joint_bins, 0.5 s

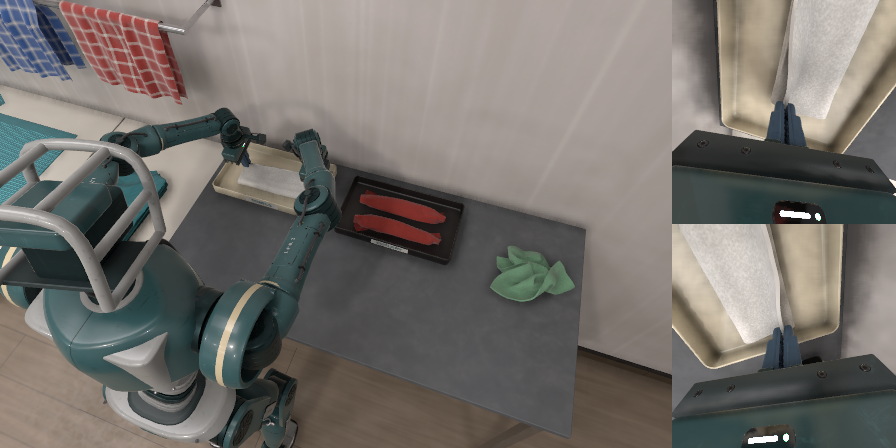R joints 86 3 -115 37 -79 63 -55, 656 -96 53, 20 -1 -98, 98 0 20, 2. L joints 87 12 -113 44 100 -63 -57, 649 150 53, 17 0 -98, -98 -1 -17, 3. Torso joints 447. Base. Camera -145 -474 1122, 52 21 -83, 34 -94 -3

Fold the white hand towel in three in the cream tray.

122 125 127 121 125 120 127 5 122 125 128 121 124 135 126 0 128 128 128 128
